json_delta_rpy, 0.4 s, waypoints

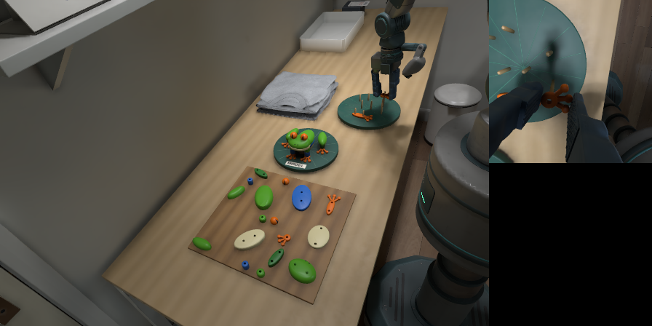R 273 -374 108, -10 4 -99, -92 37 11, 35. Base. Camera 302 673 748, 38 -65 -66, -92 -35 -18

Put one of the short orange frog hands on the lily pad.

{"arm": {"position": {"x": -1.7, "y": -0.9, "z": -9.7}, "grip": 0.34}, "base": {"forward": 0.0, "left": -0.2, "turn_left": 0.0}}
